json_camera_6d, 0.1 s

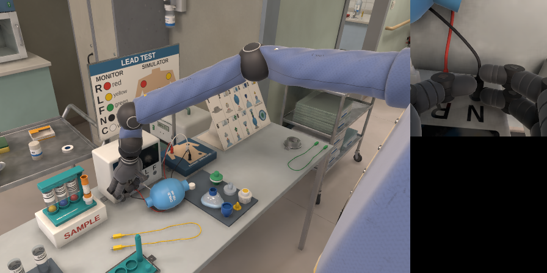R -297 216 1222, -20 76 62, -64 38 -67, 3, tips 0 -14 159, 15 10 161, -15 13 162. Base. Camera 862, 2 -86 -50
{"arm": {"position": [-0.297, 0.216, 1.222], "rotation": [0.744, 0.532, -0.405, -0.637, 0.383, -0.669], "gripper": 0.003, "thumb": [0.000, -0.014, 0.159], "index": [0.015, 0.010, 0.161], "middle": [-0.015, 0.013, 0.162]}, "base": [0.000, 0.000, 0.000]}

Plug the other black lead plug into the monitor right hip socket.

{"arm": {"position": [-0.303, 0.212, 1.228], "rotation": [0.743, 0.534, -0.404, -0.638, 0.383, -0.668], "gripper": 0.000, "thumb": [0.000, 0.004, 0.147], "index": [0.015, -0.005, 0.152], "middle": [-0.015, -0.004, 0.151]}, "base": [0.000, 0.000, 0.000]}
